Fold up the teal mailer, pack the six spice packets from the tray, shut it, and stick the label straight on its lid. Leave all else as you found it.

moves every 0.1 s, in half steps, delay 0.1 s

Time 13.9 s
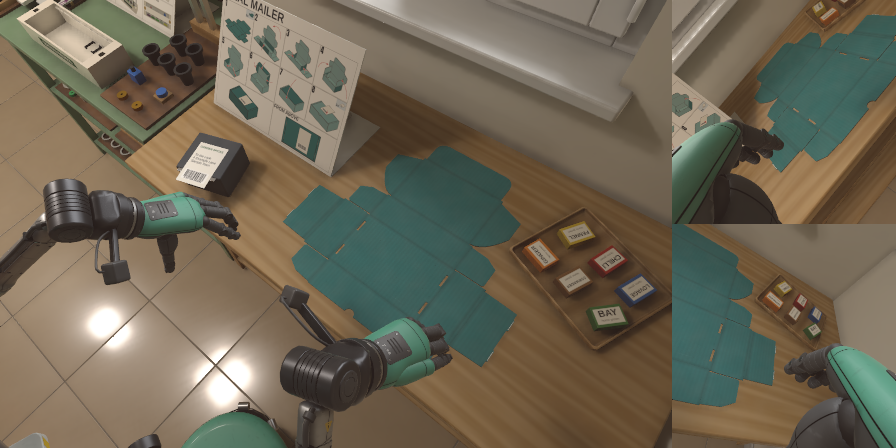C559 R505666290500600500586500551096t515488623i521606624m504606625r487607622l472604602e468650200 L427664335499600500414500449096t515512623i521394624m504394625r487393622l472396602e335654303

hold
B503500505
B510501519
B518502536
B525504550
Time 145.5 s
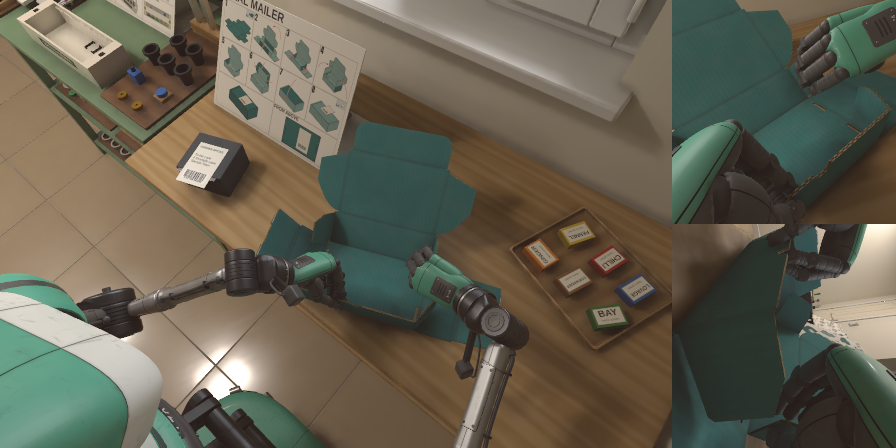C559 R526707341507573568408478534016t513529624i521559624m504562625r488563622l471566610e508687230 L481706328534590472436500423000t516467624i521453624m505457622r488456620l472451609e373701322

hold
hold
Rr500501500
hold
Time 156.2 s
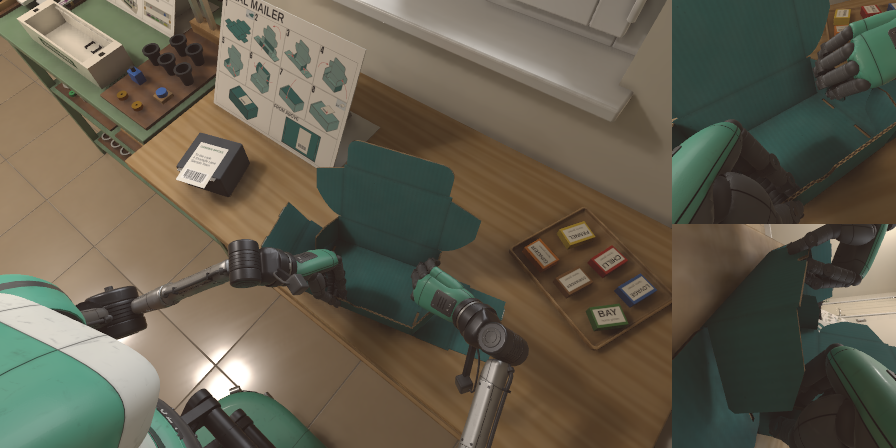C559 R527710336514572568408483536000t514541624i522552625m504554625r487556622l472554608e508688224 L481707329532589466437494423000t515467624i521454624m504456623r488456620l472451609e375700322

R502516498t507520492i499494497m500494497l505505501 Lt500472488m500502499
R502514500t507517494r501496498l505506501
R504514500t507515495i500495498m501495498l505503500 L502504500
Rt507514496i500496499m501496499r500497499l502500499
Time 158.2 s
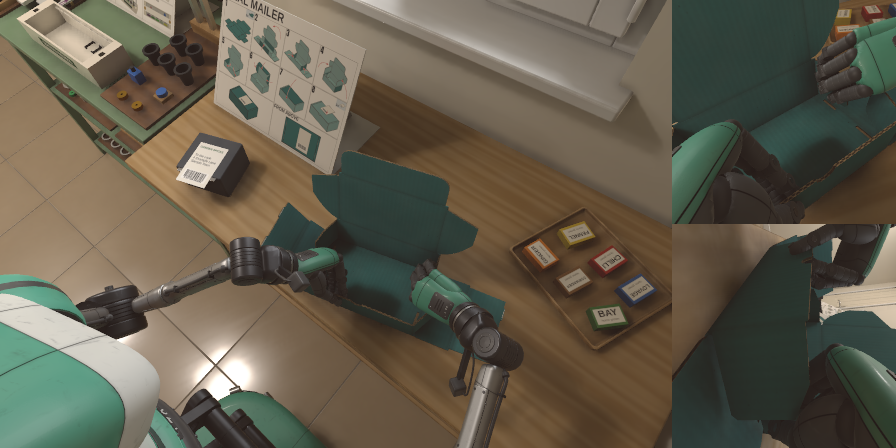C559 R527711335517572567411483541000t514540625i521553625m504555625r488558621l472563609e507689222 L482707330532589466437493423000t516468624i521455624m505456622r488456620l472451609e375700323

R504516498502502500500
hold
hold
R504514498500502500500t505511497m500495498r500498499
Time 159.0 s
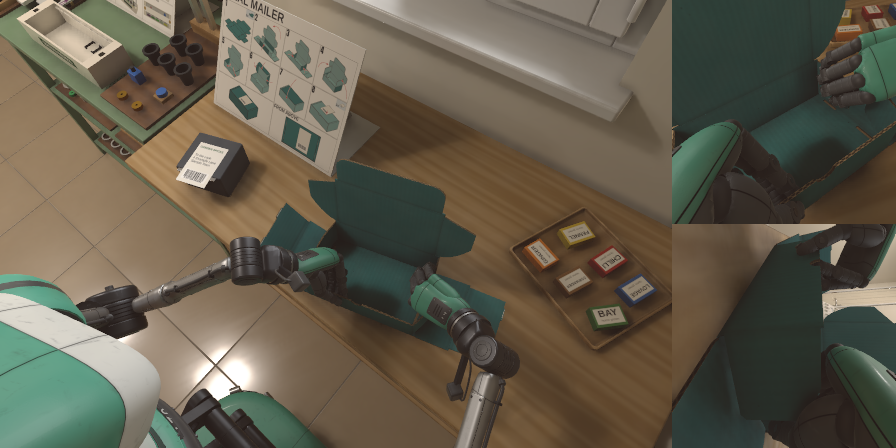C559 R527712334519569570411483541000t514540624i521554625m504556625r487559621l472563609e506691220 L482707330532589466437493423000t516468624i521455624m505456622r488456620l472451609e375700323

R504510500500502500500t504507498r500498499
Rm501496498
hold
Rr500498500
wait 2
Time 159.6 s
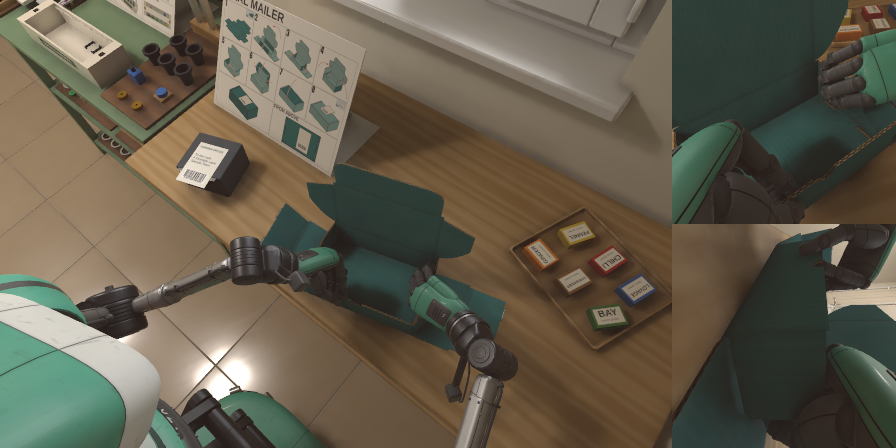C559 R527712334520568570411483542000t514540625i521554625m504556625r487560622l472563609e505691219 L482707330532589466436493423000t516468624i521455624m505456622r488456620l472451609e375700323

R502510500
R502512498494500502500r501497499
hold
R502512498494500502500
Lt501471488i498519490m500501500
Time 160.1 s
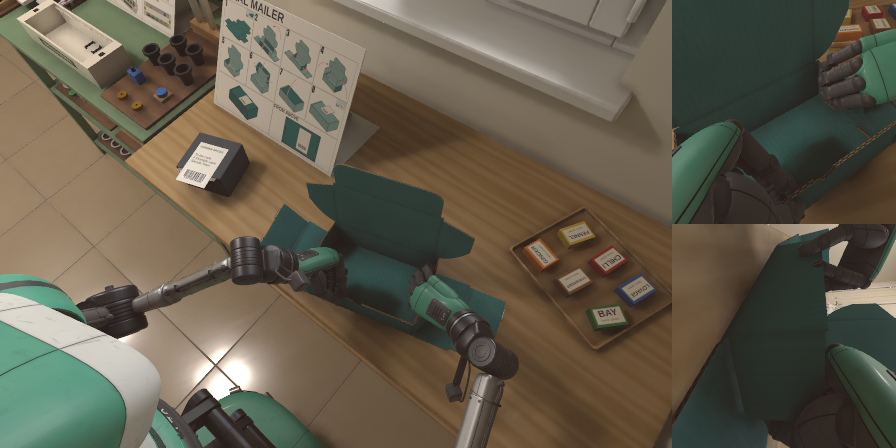C559 R527713334519570569411483542000t514540625i521554625m504556625r487560622l472563609e505691219 L482707330532589466437493423000t516468624i521455624m505456622r488456620l472451609e375700323

hold
hold
Rt505511497i500496499m500494498l500499500
Rt506517494i500492497m500492497r500496499
Rt506519492i499491496m501491496l500498500
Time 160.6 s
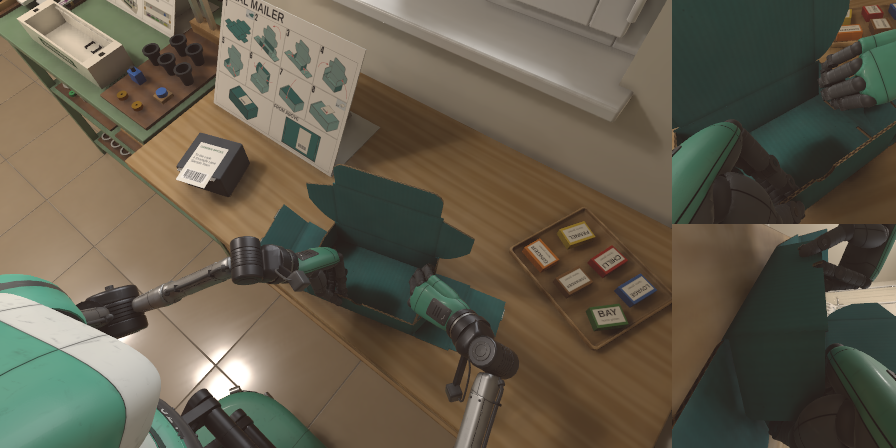C559 R527713334519570568411483542000t514541625i521553625m504556625r487559622l472563609e506691219 L482707330532589466437493423000t516468624i520455624m505456622r488456620l472451609e375700323

Rt506519492m501491496r500495498
L502510500
Rt507519493i500492497l500498499
Rr501496499 Lt501477491i499514493
L502506500t500492498i500505498
L502502500t500501500i500499500m500499500r500499500l500499500
Lt500501500m500498500r500498500l500498500
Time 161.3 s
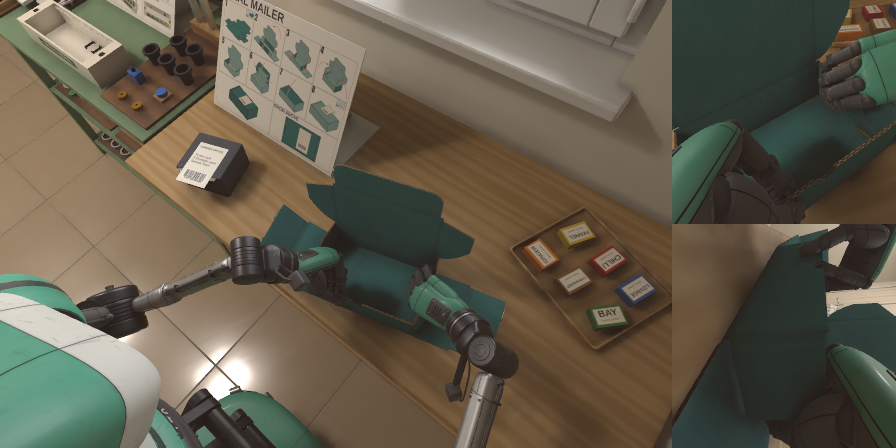C559 R526713334519571568411483542000t514541624i521553625m504556625r487559622l472562609e506691219 L482707330532589466437493423000t516469624i521455624m505456622r488456620l472451609e375700323

R504510498 L502502500500502500500t500501500i500498501m500497500r500497500l500497500
Lt500500499i500496501m500497500r500497500l500497500
Lt500503499i500493501m500492501r499492501l500493500
Lt499508500i501476501m500486502r500487501l499484500
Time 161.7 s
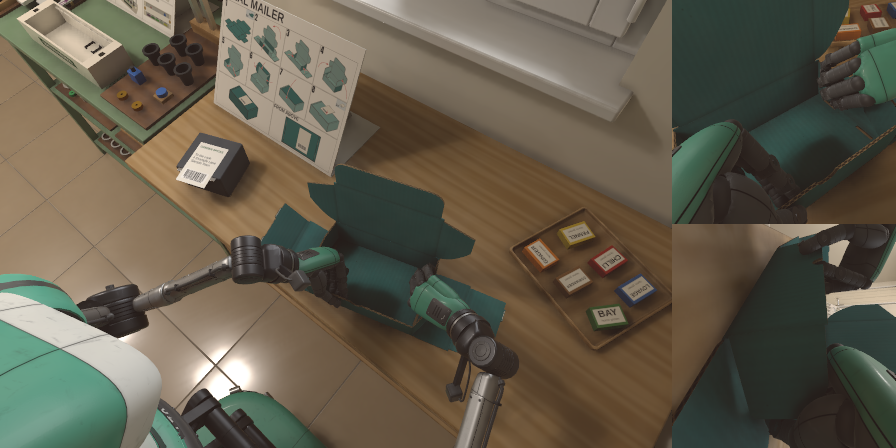C559 R527713334519571568411483542000t514541624i521553625m504556625r487559622l472562609e506691219 L482707330531589466436493424003t517472624i520455624m505453622r488453620l472448609e375700323

Lt498514499i501470500m500482502r500482501l500484500
Lt499516500i500475500m500481502r500481501l500481500
L500494500t499516500i500480499m499481501r500481501l499482501
L500466500t500512501i500486501m499480501r500480500l500484500
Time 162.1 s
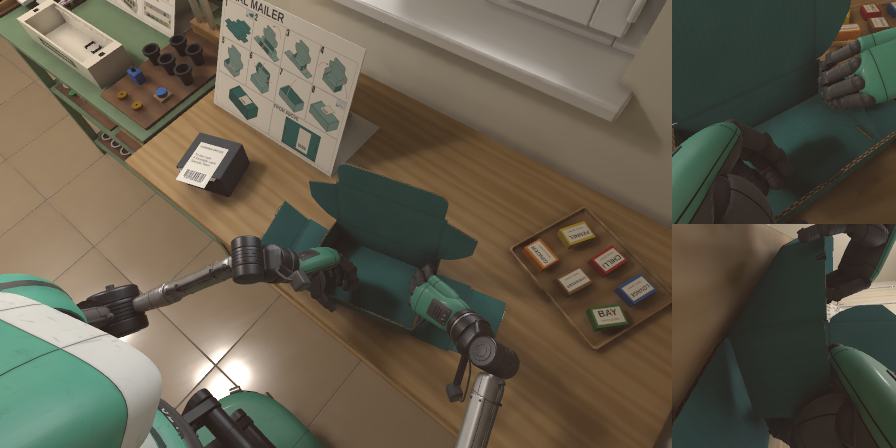C559 R527713334519571568411483542000t514541624i521553625m504555625r487558622l472562609e506691219 L482707330531589466436493424043t515487624i521426625m505432625r487432621l472427609e375700323

L496434502502502500500t500506500r500486500l502491500
L483420513510516497500t501500500i500496500m500492500r500491500l502495499
L464424527520532495500t500497500l501497500
Rt508519492i499491496m500491495 L439440545531550490500t500497500
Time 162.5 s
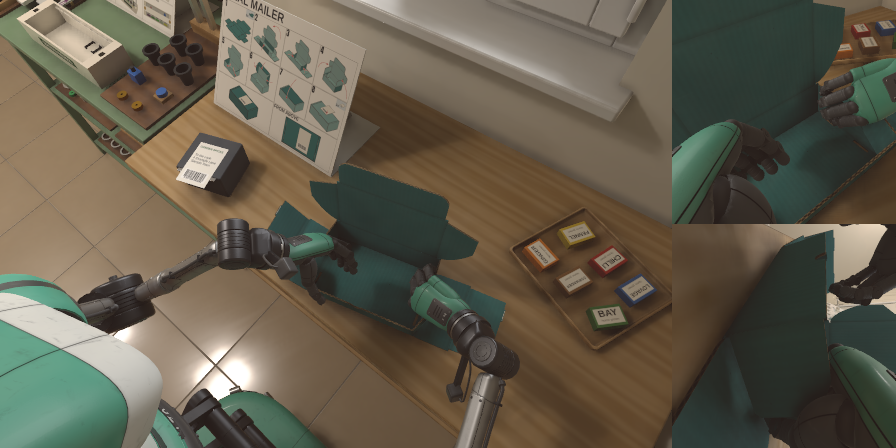C559 R527713334518570569411483542000t514541624i521553625m504555625r487558622l472562609e506691219 L479693332530590468430498429065t515495624i521415626m504415625r487415622l473414609e378698327

L422456556539562487500l500499500
L414466561541566485500
L412474561539566483500l499498499
L409494565531560482500
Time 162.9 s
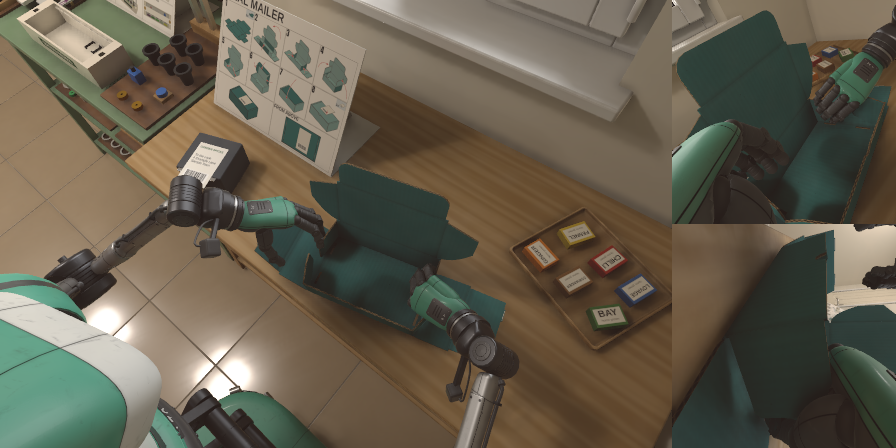C559 R527713334518571568411483542000t514541624i521553625m503555625r488558622l472561609e506691219 L462684344528594482407522470063t515492624i521414625m504415625r487414622l473414610e359689336

L403516569522554478500l499497499e411478465
L397530572514550477500e440500454
L397538572512548477500e471508464
L405546567510546477500
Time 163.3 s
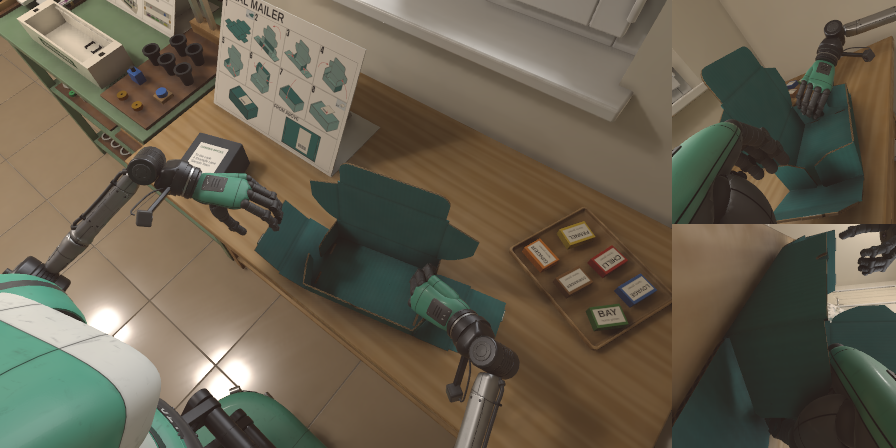C559 R527713334518571568411483542000t514541624i521553625m503555625r488558622l472561609e506691219 L441687359536592485409538512063t515492624i521414625m504415625r487414622l473414610e341684330

L420554558508542477500
L460580533502528480500
L499596508497512482500
L510570497495504490500
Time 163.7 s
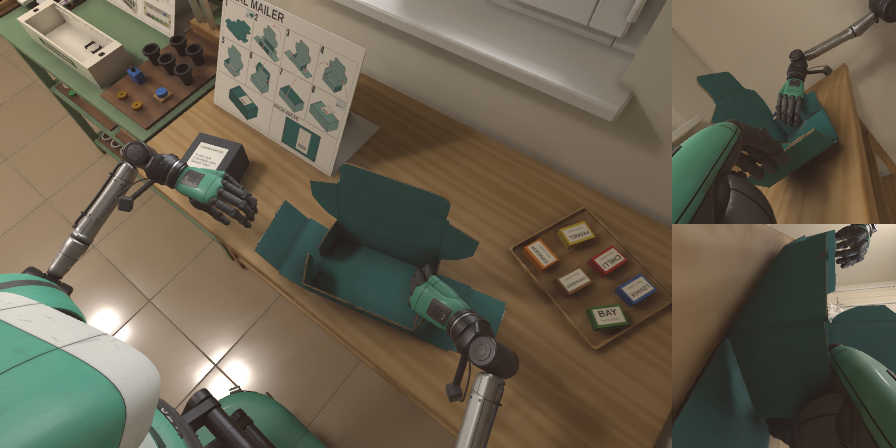C559 R527713334519571568411483542000t514541624i521553625m503555625r488558622l472561608e506691219 L429700368547585478423552536063t515492624i521414625m504415625r487414622l473414610e341688327

L504526498
hold
hold
hold
hold
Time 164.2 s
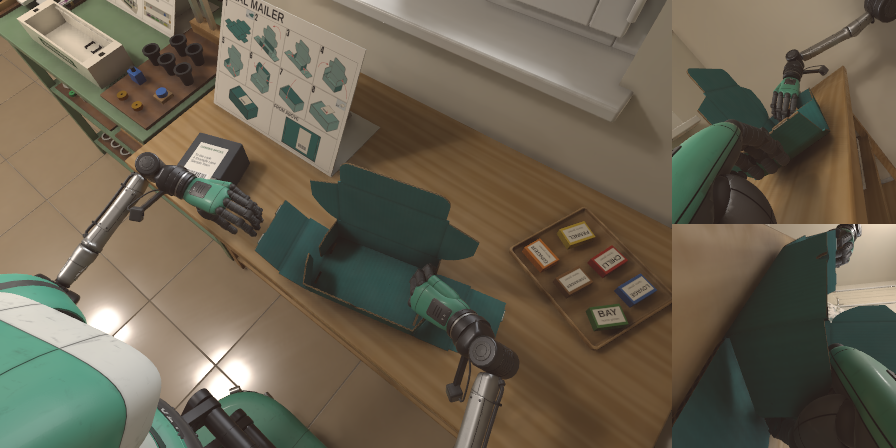C559 R527713334519571568411483542000t514541624i521553625m503555625r488558622l472561608e506691219 L429706368549584477424555536063t515492624i521414625m504415625r487414622l473414610e344691324

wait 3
R500510500496500494500 L518498495498500498500
R498508502493500488500 L535494487498502496500
R500508500493502490500 L541488485498502494500
L537484487498500494500
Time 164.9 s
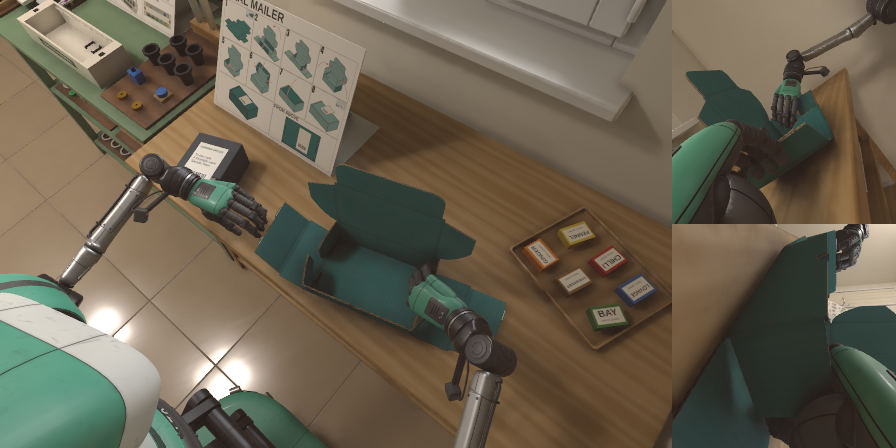C559 R526713334521571567410488542000t514541624i521553625m503555625r488558621l472561608e506690219 L433706366550583475425556536063t515492624i521414625m504415625r487414622l473414610e345691324

R502508500498500500500t508518493m502491496r500498500l501500501 L535480487498500494500
L533478485497500492500
R502508500 L533476483495500492500
L535478483495500492500
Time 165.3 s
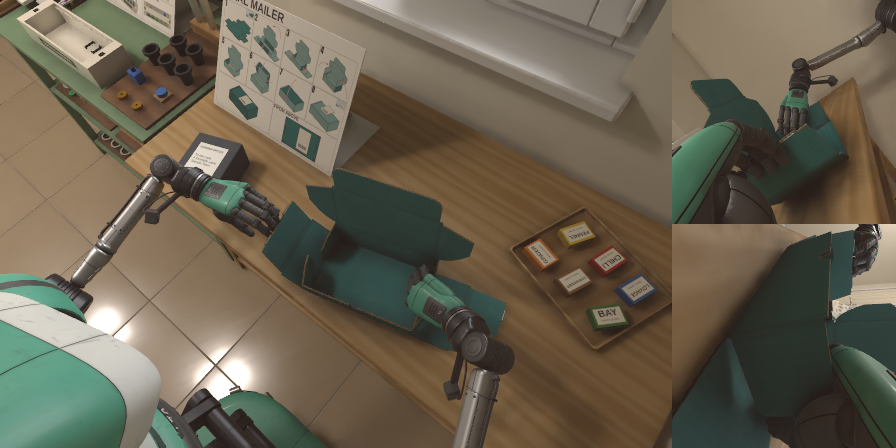C559 R526713334523571566410490542000t515541624i521553625m505555625r487557622l473561609e506690219 L441701363554580474428561535063t515492624i521414625m504415625r487414622l473414610e349693325

Ri499490496r500497499l500499500 L535480483495500492500
L535484483495500490500
L537484483497500490500
L535486483497500490500
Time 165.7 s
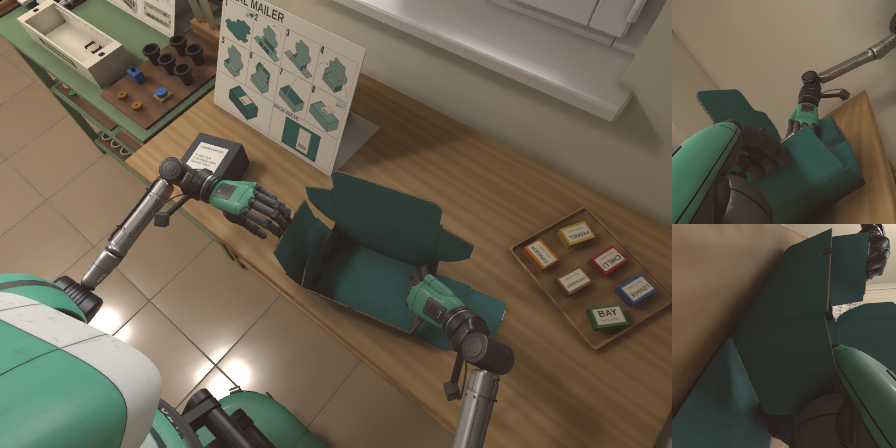C559 R526713334523571566410490542000t515541624i520554625m505555625r487557622l473560609e506690219 L448697359559575471432566532063t515492624i521414625m504415625r487414622l473414610e353695324

L521492490m500499500
hold
hold
L529498488498500498500
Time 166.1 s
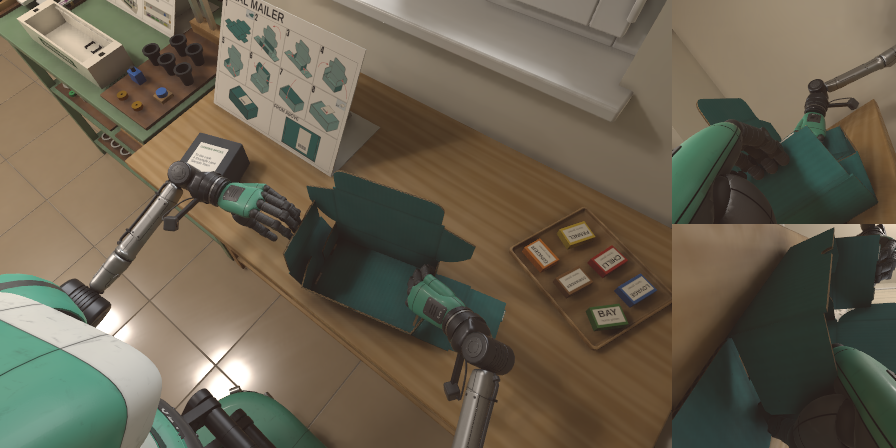C559 R526713334523571566410490542000t515541624i520554625m505555625r487557622l473560609e506690219 L453695357563572470435569531063t515492624i521415625m504414625r487414622l473414610e356696323

L558496476496500496500
L572498469498502496500
L562502471
L527498488
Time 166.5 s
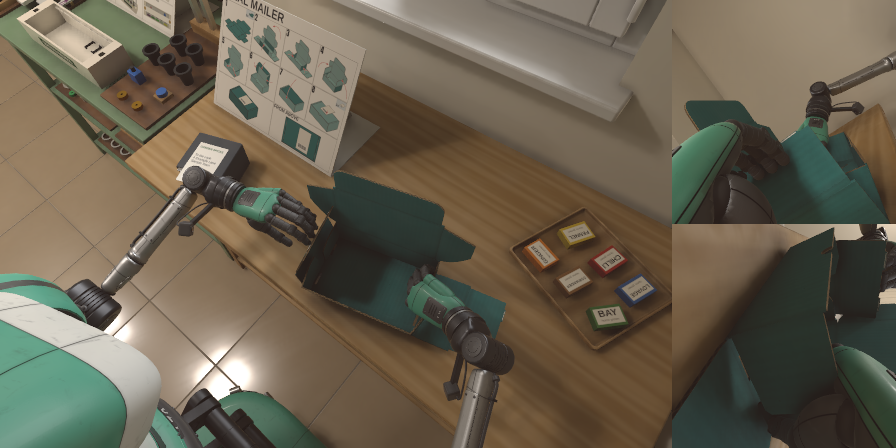C559 R526713334523571566410490542000t515541624i520554625m505555625r487557622l473560609e506690219 L463694353564570468437571531063t515492624i521415625m504414625r487414622l473414610e362698324

L486494507m500500501
L455490521502498504500
L440488529
L434496531502500506500m500500499
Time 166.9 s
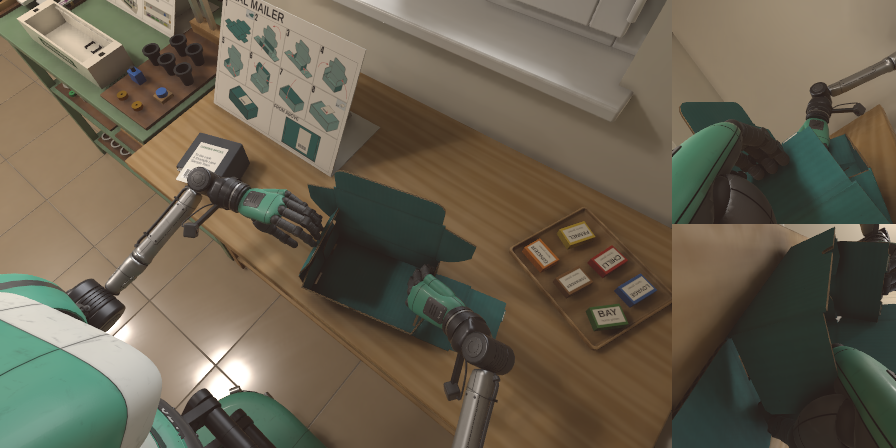C559 R526713334523571566410490542000t515541624i520554625m505555625r487557622l473560609e506690219 L462693353563571469436571531063t515492624i521415625m504414626r487414622l473414610e361698324

L436506533503500508500m500500499
L436512533505500510500
L436510523505500510500
L438504473503496508500
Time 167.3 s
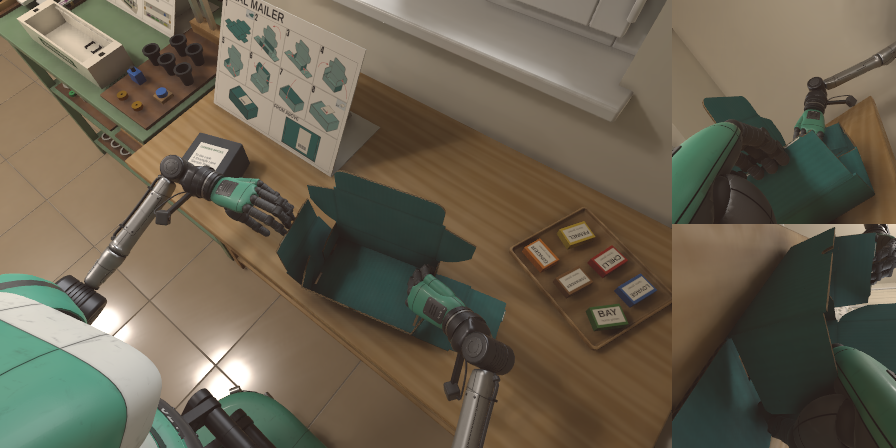C559 R526713334523571566410490542000t515541624i520554625m505555625r487557622l473560609e506690219 L448694360560575471433566532063t515492624i521415625m504414625r487414622l473413610e353695325

L448498420503494508500e426498429
L468504392503494508500
L487512387503496510500
L512522389503498510500
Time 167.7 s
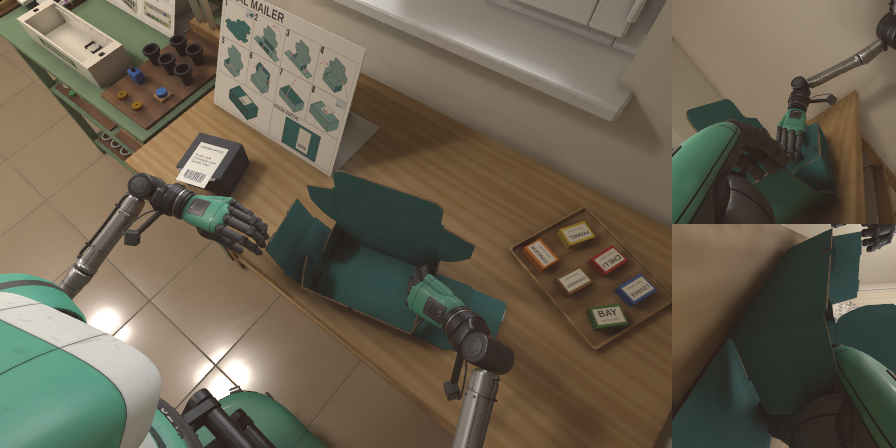C559 R526713334523571566410490542000t515541624i520554625m505555625r487557622l473560609e506690219 L437695347556579475428561532063t515492624i521415625m504414625r487414622l473413610e340694312

L534528393505500512500
L562530411505500516500
L585530427505500518500
R502506502494500502500 L600528438507500517500e563528543
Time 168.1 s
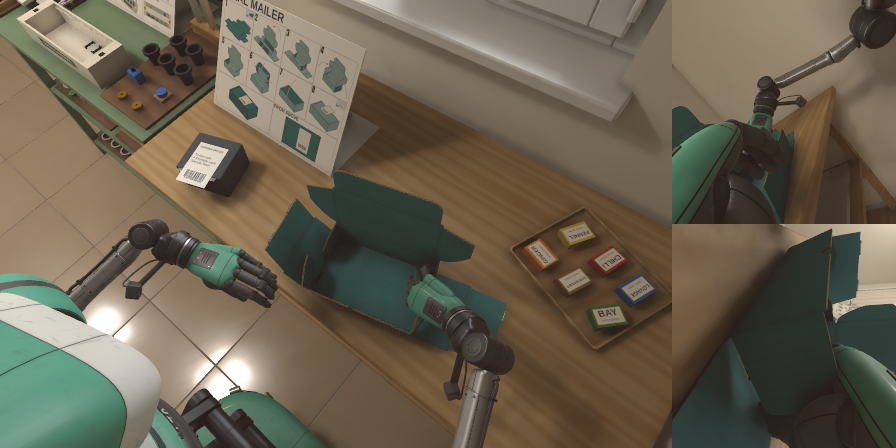C559 R526713334523571566410490542000t515541624i520554625m505555625r487557622l473560609e506690219 L443700324549585479422553533063t515492624i521415625m504414625r487414622l473413610e336694302

R502504502488500505500 L606528442509500519500e591538539
L608528444509500519500e609538530
R502506500496502502500 L602524448507500517500e612530518
L566514467505500512500
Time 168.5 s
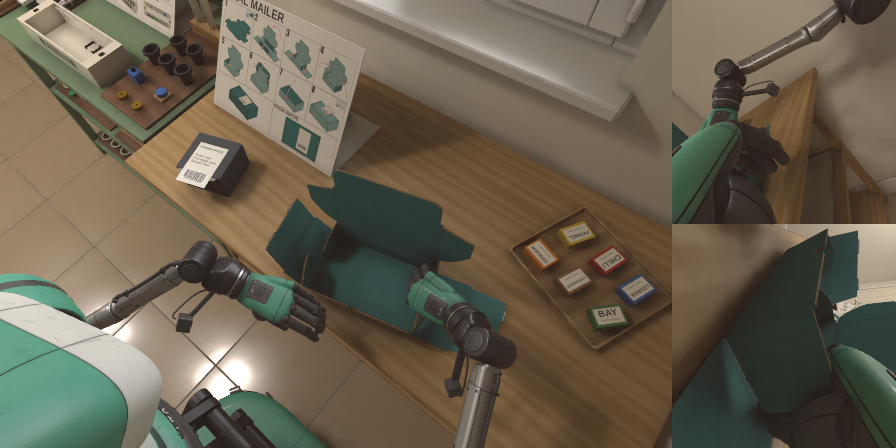C559 R526713334522575563410490543000t515541624i520554625m505555624r487556622l473560609e508689221 L464707311536592484415539536063t515492624i521415625m504414625r487414622l473413610e353701310

L523504488
hold
L500500502
R502506500
